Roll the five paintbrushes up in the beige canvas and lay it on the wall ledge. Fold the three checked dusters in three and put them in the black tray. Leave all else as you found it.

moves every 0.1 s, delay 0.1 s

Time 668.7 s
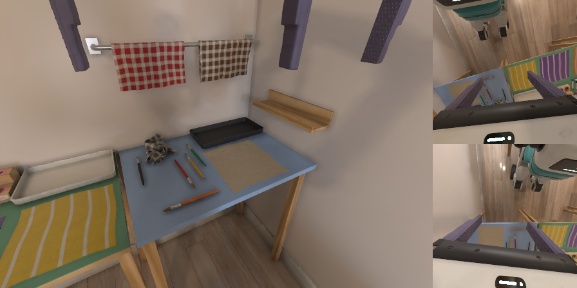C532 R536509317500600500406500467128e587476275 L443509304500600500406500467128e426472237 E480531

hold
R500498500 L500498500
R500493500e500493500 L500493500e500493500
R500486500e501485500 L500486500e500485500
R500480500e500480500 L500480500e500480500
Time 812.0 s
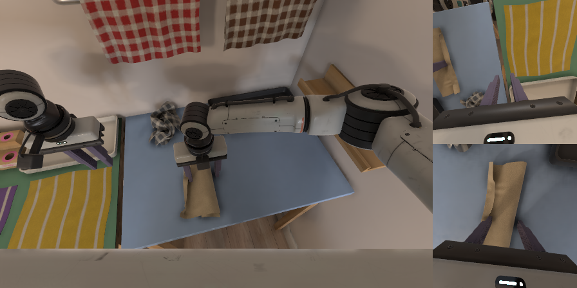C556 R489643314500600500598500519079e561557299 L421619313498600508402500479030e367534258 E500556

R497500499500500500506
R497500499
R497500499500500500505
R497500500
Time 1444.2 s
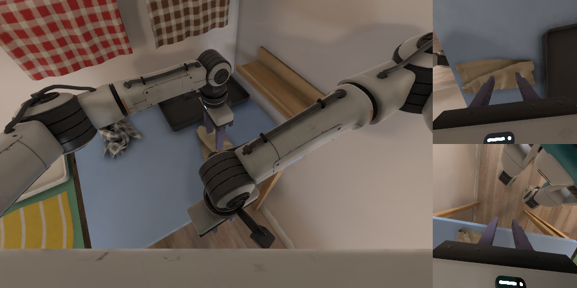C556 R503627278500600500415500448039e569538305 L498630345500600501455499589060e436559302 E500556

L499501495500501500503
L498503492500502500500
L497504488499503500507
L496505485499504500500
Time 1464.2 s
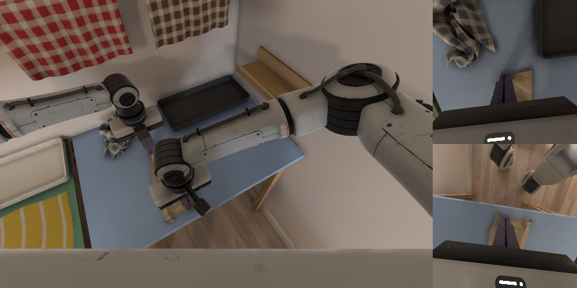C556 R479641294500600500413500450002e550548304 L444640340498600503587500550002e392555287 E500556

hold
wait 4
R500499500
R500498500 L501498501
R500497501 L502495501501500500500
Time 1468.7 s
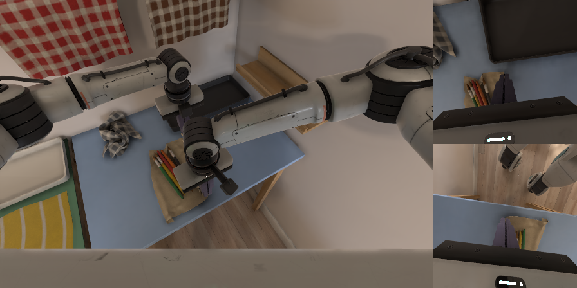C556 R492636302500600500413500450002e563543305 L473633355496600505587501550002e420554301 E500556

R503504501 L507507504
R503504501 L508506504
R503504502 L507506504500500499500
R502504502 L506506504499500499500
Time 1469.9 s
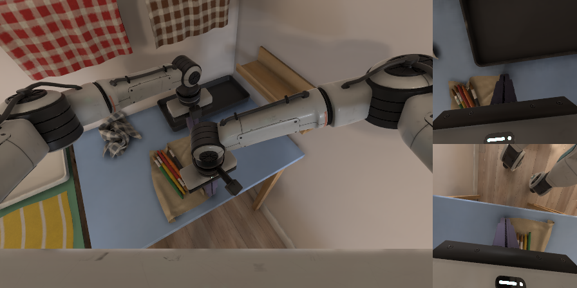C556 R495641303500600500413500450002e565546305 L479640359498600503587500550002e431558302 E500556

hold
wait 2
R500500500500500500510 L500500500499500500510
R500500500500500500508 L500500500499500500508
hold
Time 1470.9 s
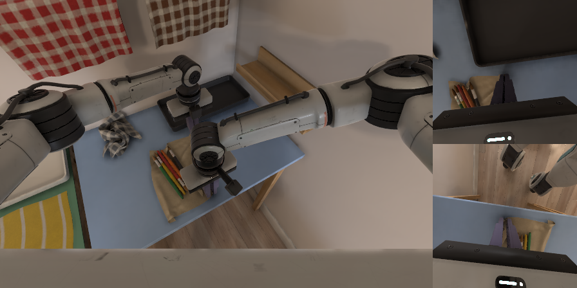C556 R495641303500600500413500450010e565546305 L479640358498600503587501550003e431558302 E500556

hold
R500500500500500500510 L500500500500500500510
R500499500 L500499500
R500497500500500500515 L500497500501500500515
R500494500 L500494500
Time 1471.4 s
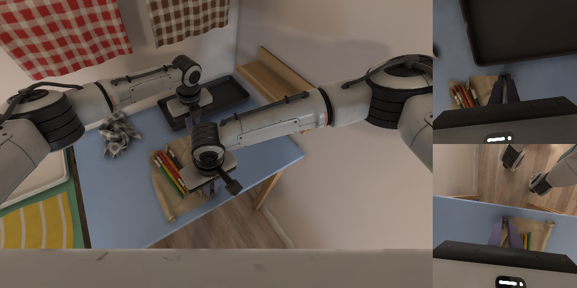C556 R495641303500600500413500450024e565546305 L479640358498600503587501550009e431558302 E500556

R500491500500500500505 L499492499501500500520
R499489500 L499490499
R499488500500500500505 L500489499501501501505
R500489500 L500489499
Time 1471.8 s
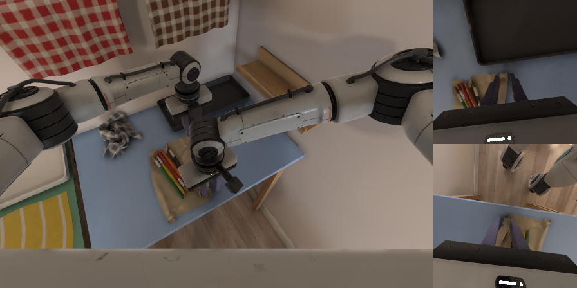C556 R494636303499600500413500450035e565544305 L479636358498600504587500549035e429556302 E500556

R500491500 L499491499
R500493500 L500494500
R500496501 L500497500
hold
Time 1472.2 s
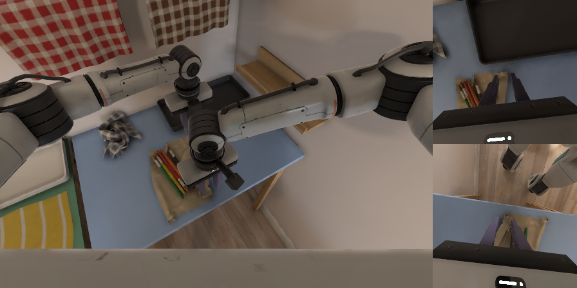C556 R495633303499600500413499450035e566542305 L479633358497600505587500549034e428555303 E500556

R500500500 L500499500
hold
hold
hold
R499500500 L500501498
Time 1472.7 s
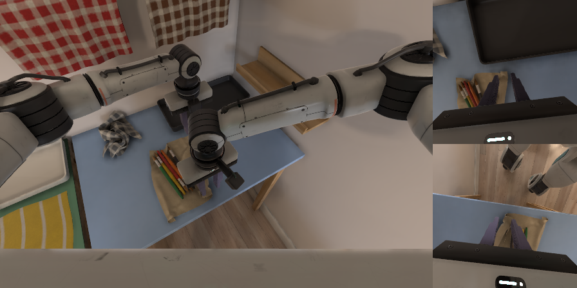C556 R495633303499600500413499450035e566541305 L479632358497600505587500549034e428554303 E500556

R498501500500500499508e496496501 L500501497500500500509
R498501500 L500501496e495497499
R498501500 L500501495500500499500
R498501500 L500501495
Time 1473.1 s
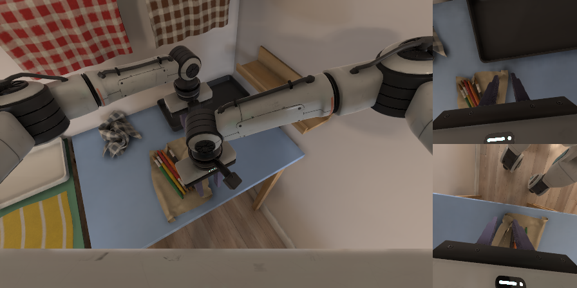C556 R494633303500600500413500450043e565540306 L479633356497600505587500549034e427554303 E500556

R497502499500500499509 L500502494500499499512
R497502500 L500502495
R498501500501500499500 L500501494500500499500
R498501500 L500501494
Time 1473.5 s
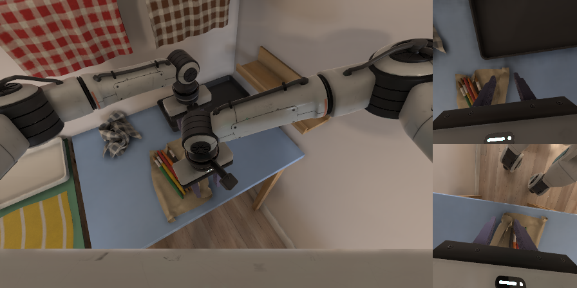C556 R493634303501600500413501451052e563541306 L479634354498600505587499550051e424554302 E500556

R497501500500500500508 L500501494500500499509
R497502500500500500500 L500502495
R497502500 L500503495500500499500
R498503500501500499500 L500503494
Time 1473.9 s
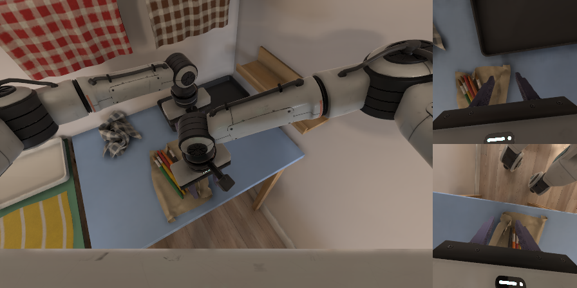C556 R491634303502600501413502450060e561541306 L479634352500600505587498550060e421555301 E500556

R498503500 L500503495500500499500
R498504500 L499504497
R499505500 L500504497
R499505500 L500505498
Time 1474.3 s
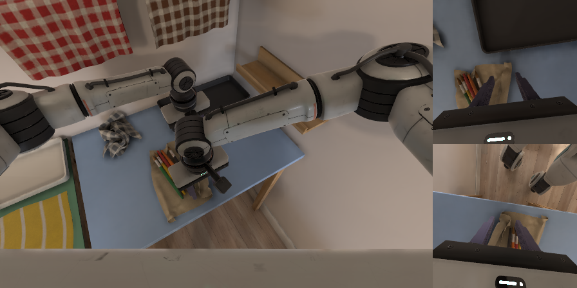C556 R491636303503600501413503451060e559542306 L479636350501600506587497550060e420556301 E500556

R499505500 L499506499
R500505500 L499506500
R500506500 L500505500
R500506500 L500505500
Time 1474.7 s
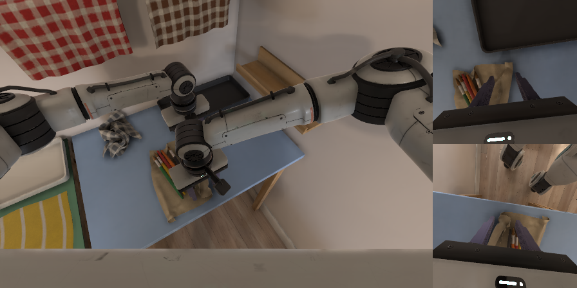C556 R490638303503600502413503450060e559544305 L478638349501600505587497550060e419557300 E500556

R500505499 L500506500
R500505500 L500506500
R500505500 L500505499
R500504500 L500503500
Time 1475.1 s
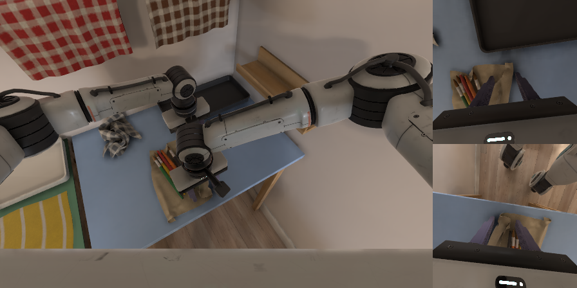C556 R490641303503600501413503451060e558545305 L478641349501600505587497549060e420559300 E500556

L500502500
hold
hold
hold
R503500502 L502500502
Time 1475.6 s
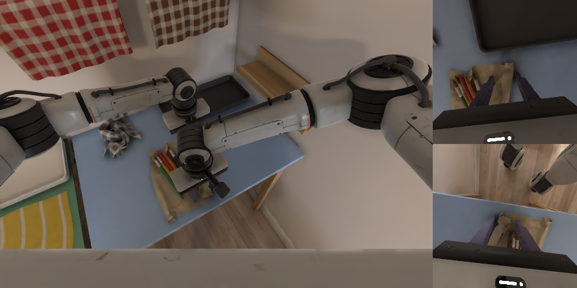C556 R490641303503600501413503450060e558546305 L479641349501600505587497549060e420559300 E500556

R506500504500500499500 L505500504
R507500504 L508499504499500499500
R507500504 L507499504
R507500505 L507500504
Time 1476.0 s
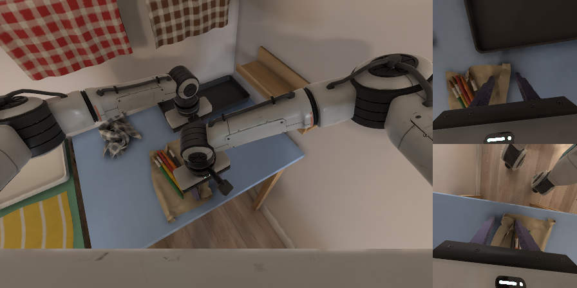C556 R493641304504600501413504450060e560546305 L481641350502600504587497550060e423559300 E500556

R507500505 L507500505
R507500504 L507500505
R507500504500500500497 L507500504500500500497
R507500506 L507500504
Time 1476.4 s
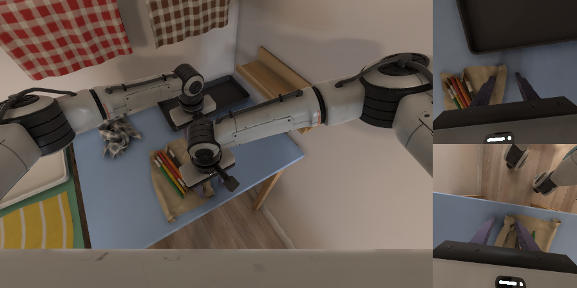C556 R496641306504600501413504450060e563545305 L484641352502600504587497550060e427559301 E500556

R508500506 L507500505
R509500506 L507500505
R509500506501500499493 L508499504501500499493
R509500507 L508500504
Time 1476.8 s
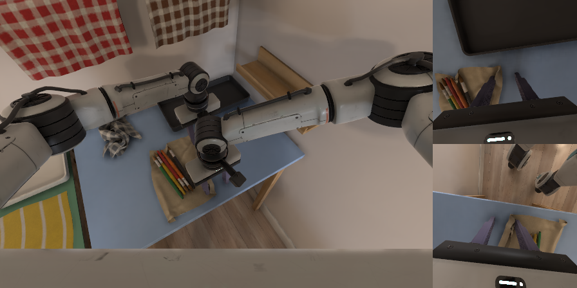C556 R500641309504600502413504451050e566545305 L487641354502600504587496550052e431559302 E500556

R509500506500500500497 L507500504
R509500506 L507500504
R509500506500500500496 L507500505500500500495
R508500506e505495500 L508500505
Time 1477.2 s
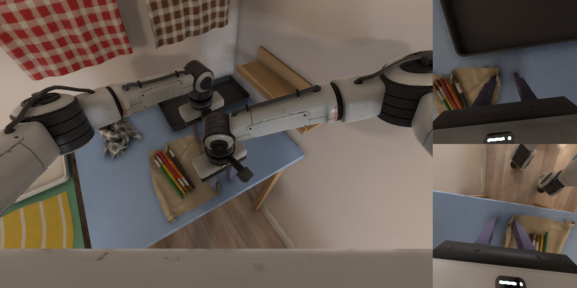C556 R504641311504600502413504450043e569544305 L490641356502600505587496550047e435559302 E500556

R509500506500500499497 L507500504
R509500506 L507500504
R509499506 L507499504501499499495
R505495504 L505494502
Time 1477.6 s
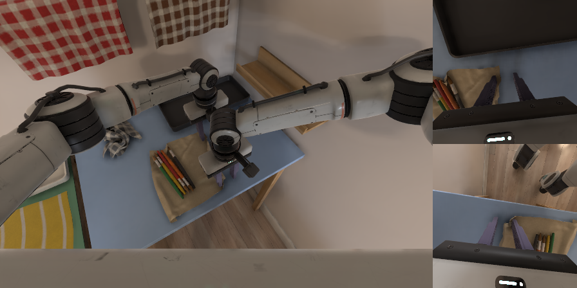C556 R507641314505600502413505451040e572543305 L494641358503600505587495550042e440559302 E500556

R501490501 L501490501500500500497
R500488500 L499488501
R500489500 L500489500
R500493500 L500493500
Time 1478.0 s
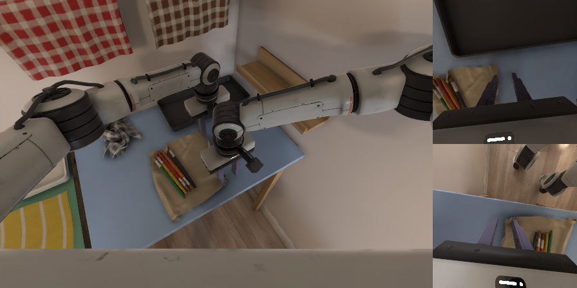C556 R508637315505600502413505451040e574541305 L494637359503600505586495550040e440557303 E500556

hold
hold
hold
R499499498 L498499498
R499498495 L496498496500500500507
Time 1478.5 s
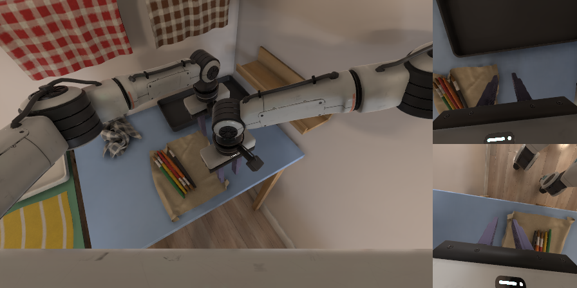C556 R508636315505600502413505451040e574540305 L494636358503600505586495550040e439556303 E500556

R498496492500500501500 L494497493500499501500
R498495488 L491496490499498501514
R497494485499500502500 L489494488498498502500
R496493483499500502500 L487493486498498502506e483495500
